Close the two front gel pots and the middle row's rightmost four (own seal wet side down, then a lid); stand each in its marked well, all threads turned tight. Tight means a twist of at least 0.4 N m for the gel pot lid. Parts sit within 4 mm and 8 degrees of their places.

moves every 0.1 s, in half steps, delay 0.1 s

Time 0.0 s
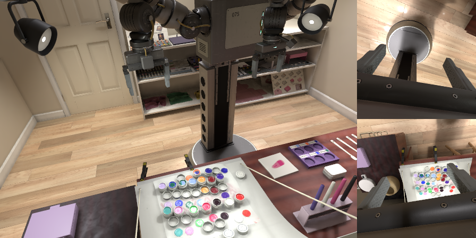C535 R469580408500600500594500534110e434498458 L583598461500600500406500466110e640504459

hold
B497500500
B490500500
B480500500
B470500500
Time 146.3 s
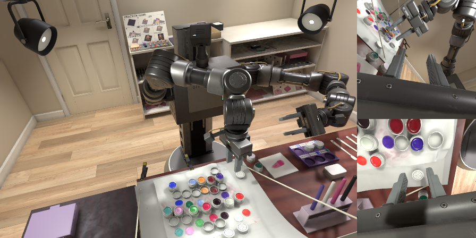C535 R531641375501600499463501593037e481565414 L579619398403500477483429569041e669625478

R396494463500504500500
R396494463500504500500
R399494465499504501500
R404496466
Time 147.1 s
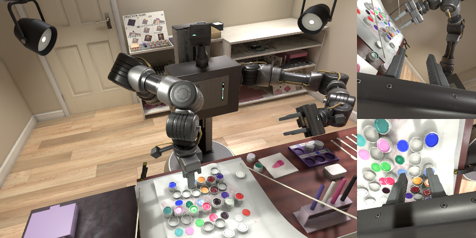C535 R494641362501600499467502594037e453564411 L579619398403500477483429569041e669624478

R496522499
R499510499
hold
hold
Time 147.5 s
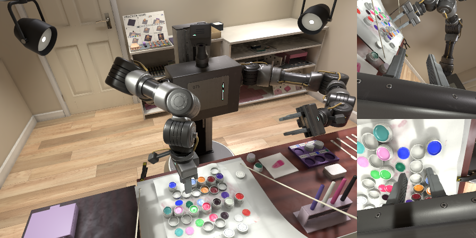C535 R492645361501600499467502594037e450567409 L579619397403500477483429569041e669624478

hold
R500518500e499504499
R500536500
R500544500
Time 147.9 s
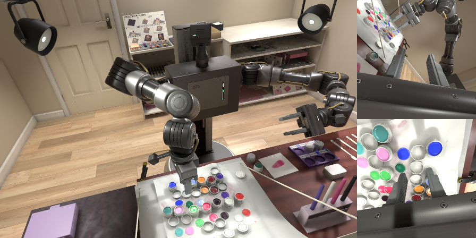C535 R492647361501600498467502594037e450567409 L579619398403500477483429569041e669625478

R501536499
R500528500
R501520501
R500512500
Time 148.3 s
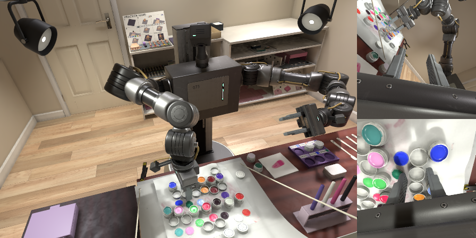C535 R492654361501600499467502594037e449571407 L579619398403500477483429569041e669625478

R500504500
hold
R500498500500500500490
R500500500
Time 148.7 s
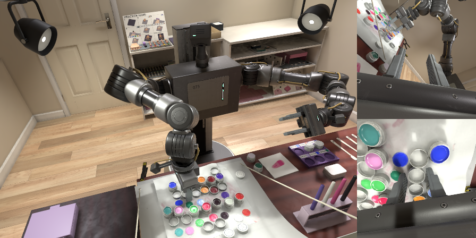C535 R492655361501600499467502594037e449572406 L579619398403500477483429569041e669625478

hold
hold
hold
hold
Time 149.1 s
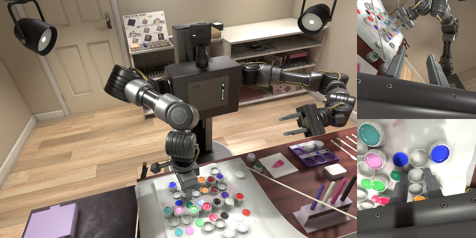C535 R493655361501600499467502594030e449572406 L579619398403500477483429569041e669625478

R500492500 L476500494
R500482500 L453500490
R500468500 L439500487
R499458501 L446498488
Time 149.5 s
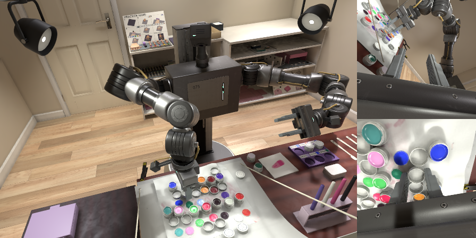C535 R492653361501600499467502594030e449571407 L573619396403500477483429569041e668625475

R500446500 L454498491
R504442501499500499500 L464500492
R523444510498496487500 L480500495e492492485
R546446520497490473500 L493500499
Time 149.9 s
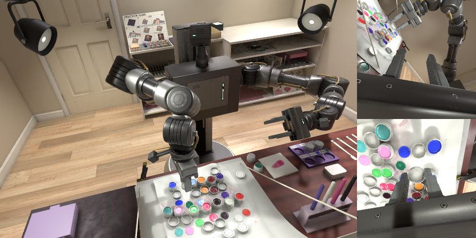C535 R493642361502600498467503594030e451566410 L564619394403500477483429569041e664625469

R568450532496482453500
R583454540494478438500e390530505
R588462542494476430500e378556497
R591464545494476427500e389576491
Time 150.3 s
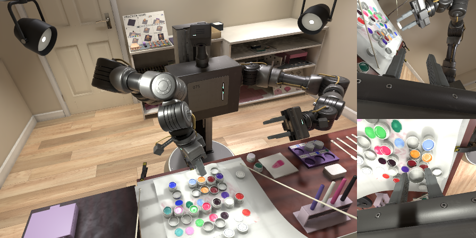C535 R507633368534594497458518589030e437566412 L564619394403500476483429569041e664624469

R594468548495476425500e404592483
R594470551495476425500e423600481 L500500500
R592472551494474427500
R589472551494474427500
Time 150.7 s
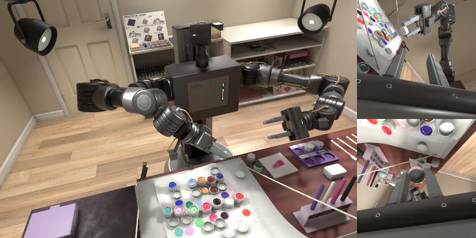C535 R526626378575566503459543581030e419582409 L564619394403500476483429569041e664624469

R589472551492476425500
R584472547494476427500
R577474540494478432500e529602465
R572480533496480439500e545590465
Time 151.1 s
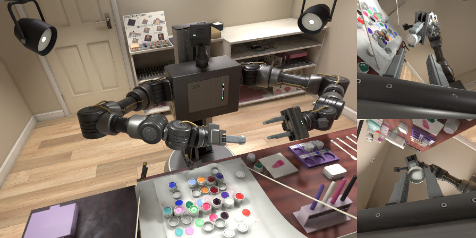C535 R543621387596524516472564572030e416604403 L564619394403500476483429569041e664624469

R559488524497488459500e547564472
R546494515499494477500
R526496507
hold
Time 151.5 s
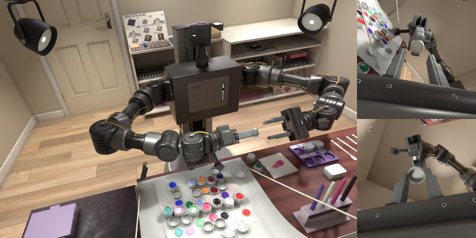C535 R554618392597500523483571569030e425616398 L564618394403500476483429569041e664624469

R501502501
hold
hold
R500500500
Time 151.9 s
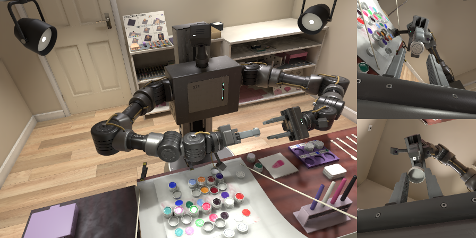C535 R555618392597500523484571569030e426617397 L564619394403500477483429569041e664624469

L496500499
L474498496499502501500
L456498492
L451498491
